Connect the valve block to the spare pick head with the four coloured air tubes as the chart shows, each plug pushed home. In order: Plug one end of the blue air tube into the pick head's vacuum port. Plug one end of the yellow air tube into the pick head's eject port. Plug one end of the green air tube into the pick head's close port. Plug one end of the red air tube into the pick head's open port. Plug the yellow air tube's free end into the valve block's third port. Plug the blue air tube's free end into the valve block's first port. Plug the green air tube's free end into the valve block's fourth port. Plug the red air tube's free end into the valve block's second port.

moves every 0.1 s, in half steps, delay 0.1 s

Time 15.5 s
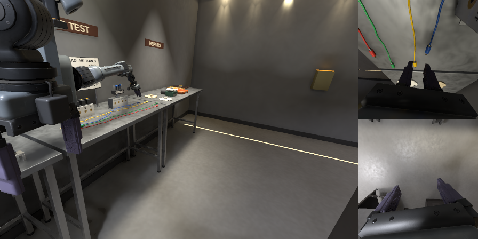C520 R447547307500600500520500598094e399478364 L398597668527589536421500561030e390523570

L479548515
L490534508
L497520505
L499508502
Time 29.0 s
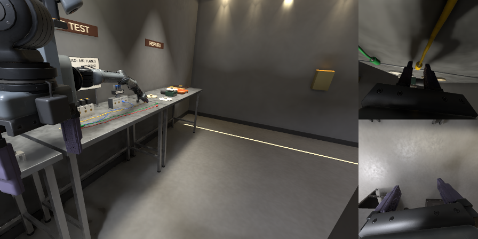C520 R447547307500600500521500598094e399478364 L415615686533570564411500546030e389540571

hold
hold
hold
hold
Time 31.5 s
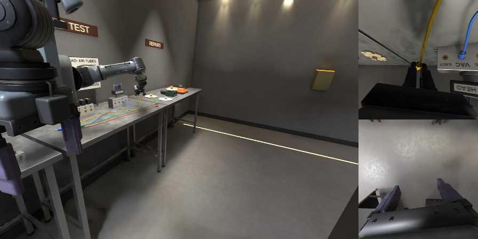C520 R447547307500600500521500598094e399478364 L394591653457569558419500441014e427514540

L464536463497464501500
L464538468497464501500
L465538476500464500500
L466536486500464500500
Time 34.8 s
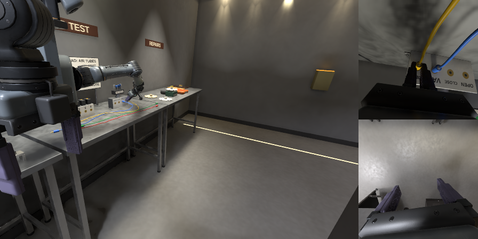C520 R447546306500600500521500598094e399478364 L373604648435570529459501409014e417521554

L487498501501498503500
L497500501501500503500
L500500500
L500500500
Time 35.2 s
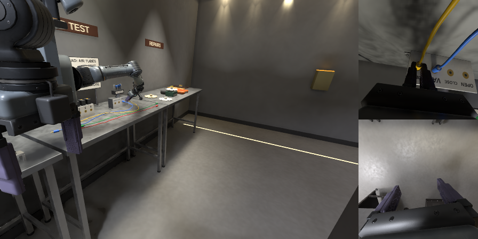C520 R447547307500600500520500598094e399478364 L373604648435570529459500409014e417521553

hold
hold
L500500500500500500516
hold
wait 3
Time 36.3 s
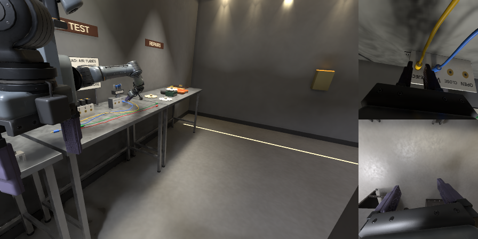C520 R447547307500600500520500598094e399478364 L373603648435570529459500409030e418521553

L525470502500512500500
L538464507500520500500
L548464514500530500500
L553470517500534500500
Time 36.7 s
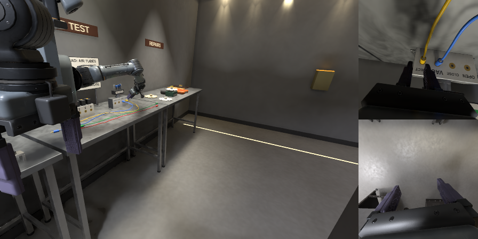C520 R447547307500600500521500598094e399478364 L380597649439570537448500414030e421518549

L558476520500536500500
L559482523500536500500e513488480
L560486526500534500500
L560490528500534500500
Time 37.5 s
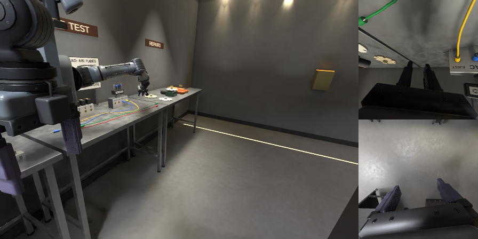C520 R447547307500600500520500598094e399478364 L408591660469570565410500457030e427517542

L559504530501536498500
L557506529501536498500e491508514
L560508528500536500500e487506518
L560510528500536500500
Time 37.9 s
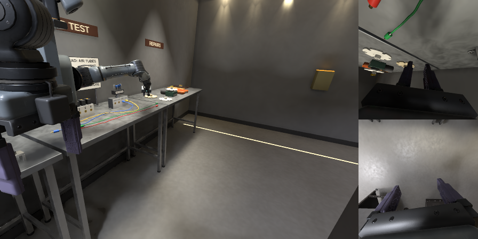C520 R447547307500600500521500598094e399478364 L422592667488570571401500484030e425519545

L557512529500534500500
L556518528500536500500
L556522528501536498500
L553526528501536498500
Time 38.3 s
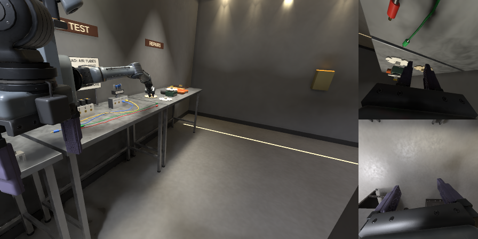C520 R447547307500600500520500598094e399478364 L434596673508570571401500511030e420525551

L550532526500536500500
L539534520500536500500
L525534513500536500500
L515530507498532499500
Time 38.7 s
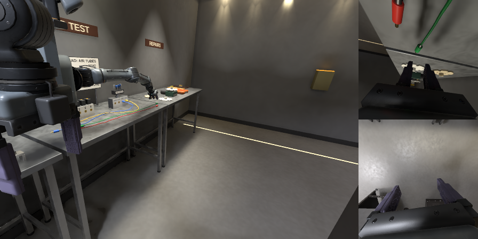C520 R447547307500600500520500598094e399478364 L443602677524570567406499535030e413532558

L505520503499524497500
L502510501501514498500
L503504499500506500500
L500502500
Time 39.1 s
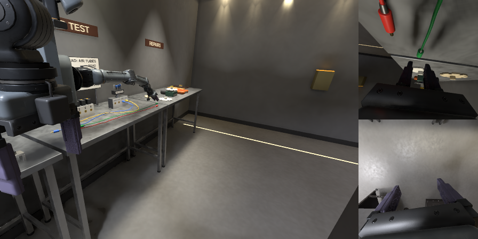C520 R447547307500600500521500598094e399478364 L444606678535569563413500549030e406537563

hold
hold
hold
L500512500
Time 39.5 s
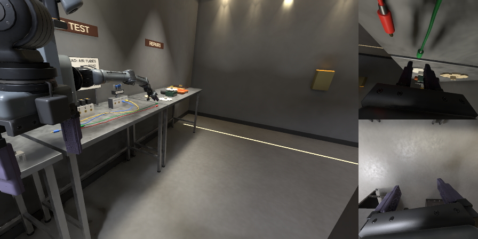C520 R447547307500600500521500598094e399478364 L444606678535570563413500549030e406537563

L500524500
L498532499500502500500
L501534498
L500526500
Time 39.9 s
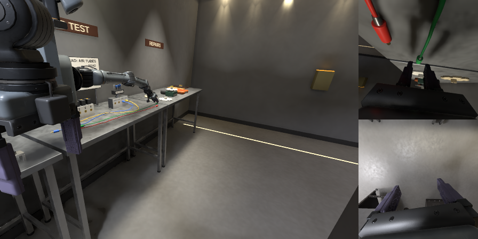C520 R447547307500600500520500598094e399478364 L444613678536570562413500550030e404542564

L500516500
hold
hold
L500500500500502500470
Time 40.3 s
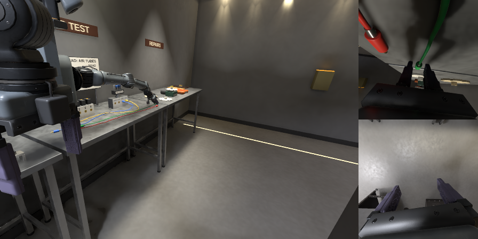C520 R447547307500600500520500598094e399478364 L444615678536570562413500550030e403544565

hold
hold
hold
hold
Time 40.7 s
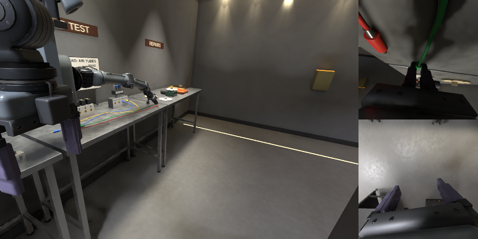C520 R447547307500600500521500598094e399478364 L444615678536570562414500550014e402544565

hold
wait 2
L496490502500498500500
L491478504500496500500
L481460504500486500500
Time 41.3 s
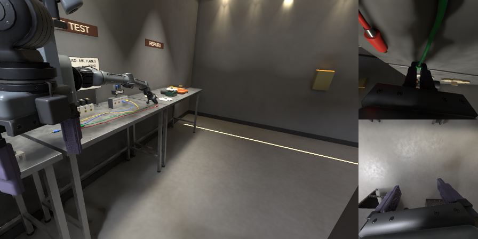C520 R447547306500600500520500598094e399478364 L443613678535570562413500549014e403542564

L471444505500476500500
Re499500502 L462432500500468500500e546438472
L452426494500464500500
L446426485500462500500
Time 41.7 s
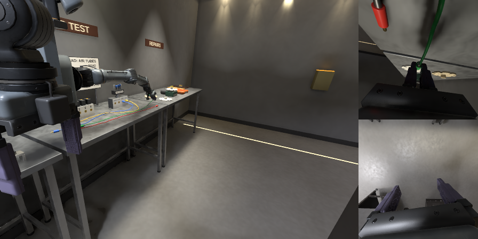C520 R447547307500600500521500598094e399478364 L436600678523570568405501532014e413529558

L440430474502462501500
L437440465501462503500
L435450457499462502500e537456452
L434462447500462500500e535456449
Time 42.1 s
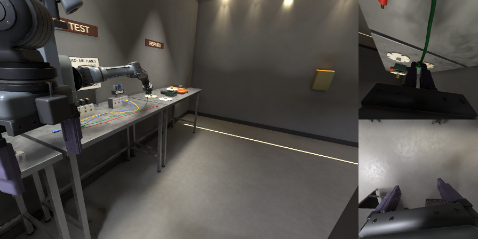C520 R447547307500600500521500598094e399478364 L425587673506569572400500507014e421521550

L432472439499460502500
L434484435499460502500
L435494434499462502500
L435502431499462502500
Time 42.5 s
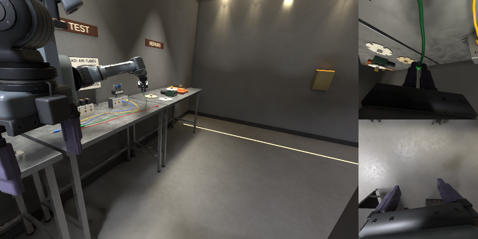C520 R447547307500600500521500598094e399478364 L408580659482570570403501475014e430512536

L436512429499462502500e521490459
L440522430499462502500
L442528431499462502500
L444534432499462502500
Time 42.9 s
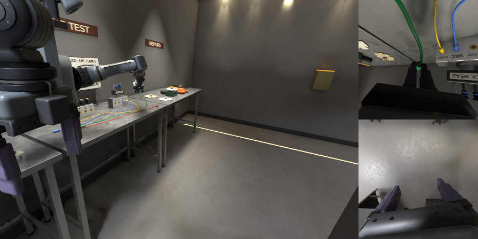C520 R447547307500600500521500598094e399478364 L394583643463570562414500448014e434512528

L444542434500462500500
L447548438500462500500e505508496
L448552444499462502500e500510507
L450554455499462502500e496516518
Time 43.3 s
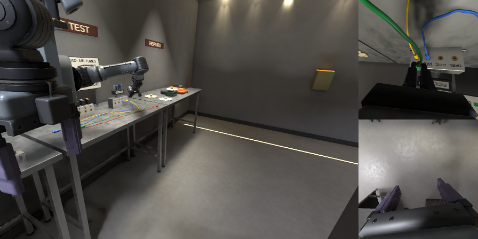C520 R447547307500600500520500598094e399478364 L383591631449570550430501428014e435513526

L453552466500464500500e489516529
L461542480500468500500
L468532491500474500500
L477520500498484499500
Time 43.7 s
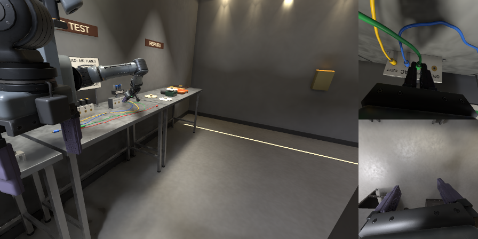C520 R447547307500600500520500598094e399478364 L372603623436569533455500411014e432517533

L485508502498494499500
L492502502
hold
hold
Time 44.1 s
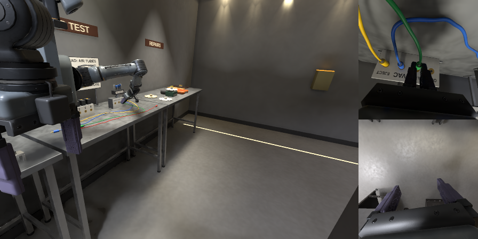C520 R447547307500600500520500598094e399478364 L369604623434570529459500409014e431518536

hold
hold
L494500501
L490500505
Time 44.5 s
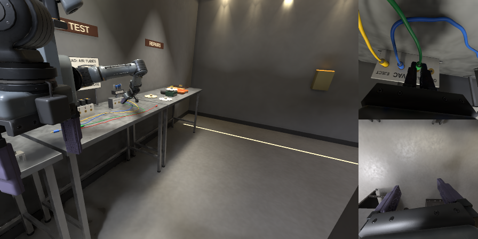C520 R447547307500600500521500598094e399478364 L369604623435570529459500409014e431518536

L487500506
L490500505
L491500504
L493500503
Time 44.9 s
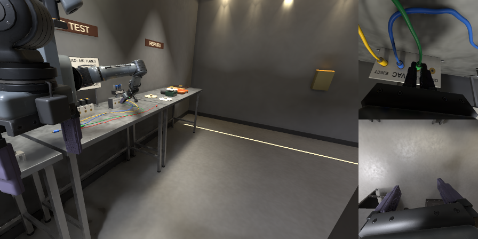C520 R447547307500600500520500598094e399478364 L367604624434570529459500409014e430518537

L491500504
L491498504
L492498502502498501500
hold
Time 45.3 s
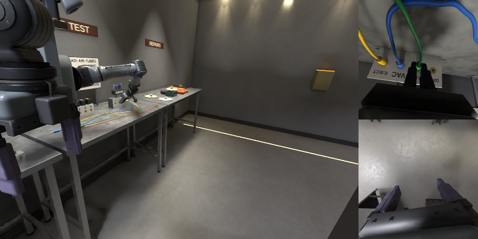C520 R447547306500600500521500598094e399478364 L365605625435570529459500409014e430519538

hold
L488498504
L480496506
L477496507501498503500
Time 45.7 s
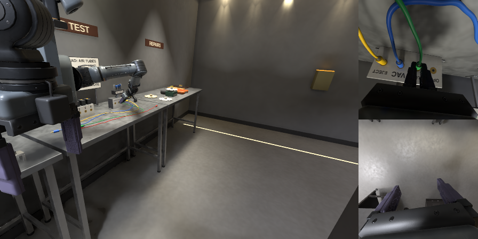C520 R447547306500600500521500598094e399478364 L365605625435570529459500409014e430519538

L474496507502498504500
L474494507
L475494506
hold
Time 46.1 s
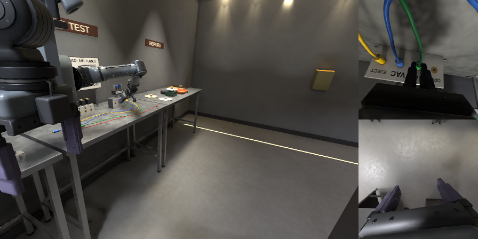C520 R447546306500600500521500598094e399478364 L363604626435570529459500409014e429519539

L481496504
L489498503
L497500501501500503500
L500500500
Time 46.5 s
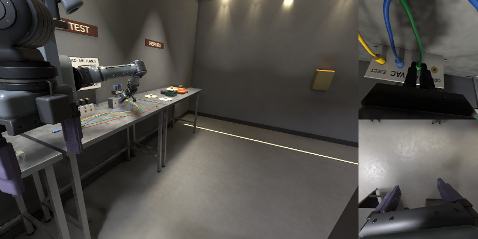C520 R447546306500600500520500598094e399478364 L363604626435570529459500409014e429519539

L500502500500500500500
L500502500
hold
hold
L501500498498502499516
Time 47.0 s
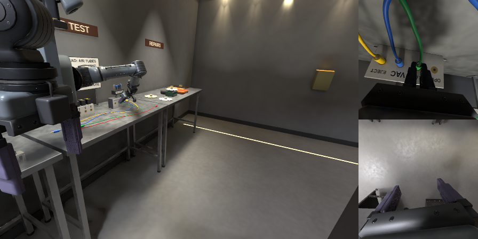C520 R447547307500600500520500598094e399478364 L363605626434570529459500409014e429519539

hold
L503502499500500500500
hold
L500500500
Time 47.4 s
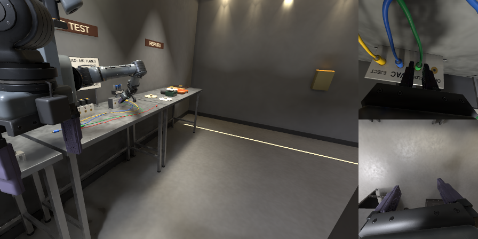C520 R447547307500600500520500598094e399478364 L363605626435570529459500409030e429519539

hold
L500494500
L506486499
L517476499498504499500
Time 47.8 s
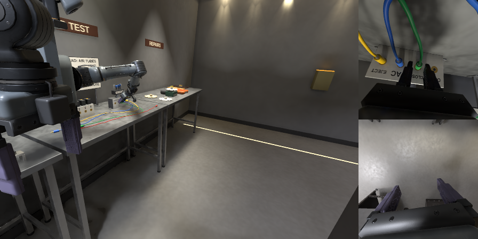C520 R447547307500600500520500598094e399478364 L364603626435570529459500409030e430519538

L532466501499512497500e506470480
L547462508499520494500e512470470
L563464513497530493500e513476468
L571472519494534494500e509474470
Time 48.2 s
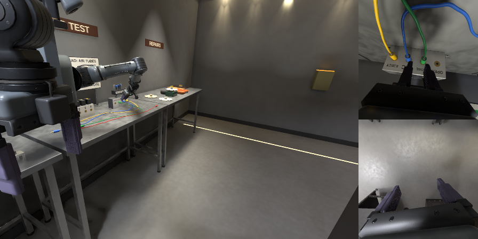C520 R447547307500600500521500598094e399478364 L372596627441572536448500414030e431514534

L574480521494536494500
L575484523494536494500
L577488524494536494500
L576494526493536493500
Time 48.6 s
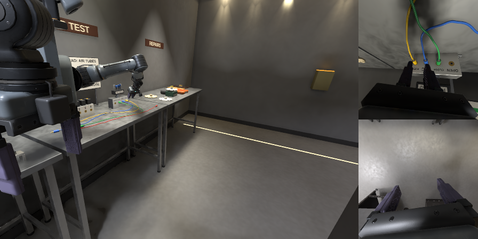C520 R447547307500600500520500598094e399478364 L391592632458577548424500435030e433509528

L576496526493534493500
L576498526493534496500e493490507
L576502526493536496500
L576506526492536495500
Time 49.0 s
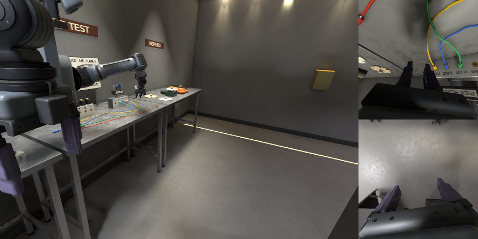C520 R447547307500600500521500598094e399478364 L408591638475581553410500457030e432508529

L575508528492536495500
L575510528492536497500
L573514527492536497500
L574518525492536497500
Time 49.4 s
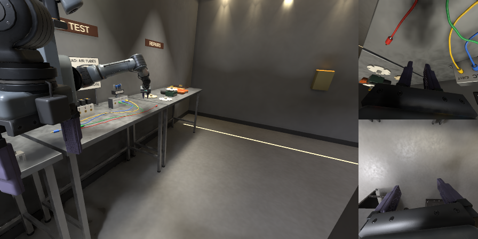C520 R447547307500600500521500598094e399478364 L425594644491585552401500484030e429510535

L573522527491536499500
L568526526491534499500e470518547
L565532524491534499500
L556536521491536499500
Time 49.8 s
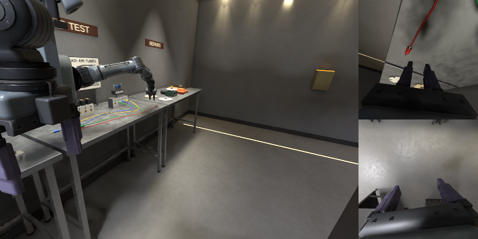C520 R447547307500600500520500598094e399478364 L441600649505589546401500511030e423516546

L538538514490536501500
L521532508493532500500
L508522505496524500500
L503514502497514501500
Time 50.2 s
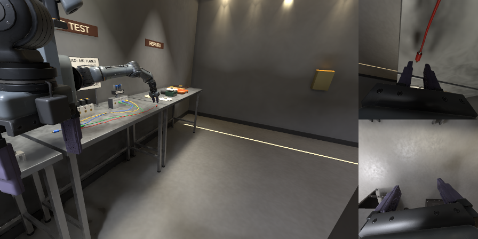C520 R447547307500600500520500598094e399478364 L446607652514591539406500534030e417523554

L500506500497506501500
hold
hold
hold
L500512500
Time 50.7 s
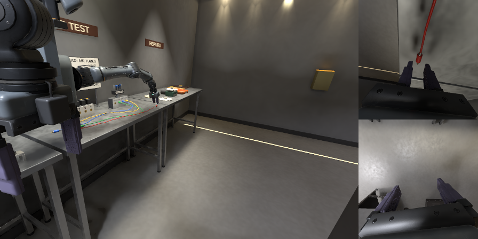C520 R447547307500600500521500598094e399478364 L446607652515592537407500537030e416524555

L500524500
L498532499
L500534500500502500500
L500528500
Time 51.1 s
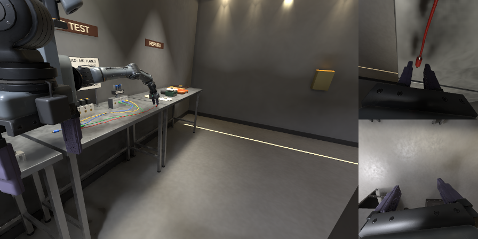C520 R447547307500600500521500598094e399478364 L446612651515592537407500536030e415526556

L500516500
hold
L500502500
L500502500500500500470
